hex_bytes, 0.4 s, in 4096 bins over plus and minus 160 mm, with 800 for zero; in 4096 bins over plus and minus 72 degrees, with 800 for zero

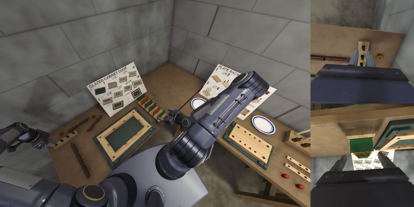R 71 683 392, -58 57 58, -71 0 -71, 98. L -693 720 189, 1 100 0, -72 0 70, 22. Base. Camera 768, 0 81 58, 100 0 0

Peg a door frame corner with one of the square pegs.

8008008008008008001C981E81D806800800800CD6800800800
